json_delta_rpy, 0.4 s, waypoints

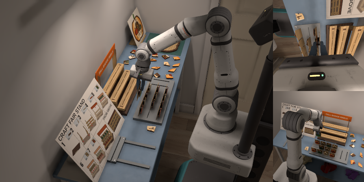R 482 43 974, 8 0 -100, 99 13 8, 12. Camera 1 1181 2010, 31 -69 -65, -92 -40 -1

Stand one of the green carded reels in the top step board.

{"arm": {"position": {"x": 123.2, "y": 0.5, "z": 24.9}, "rotation": {"roll": 0.0, "pitch": -0.2, "yaw": 0.0}, "grip": 0.00}}
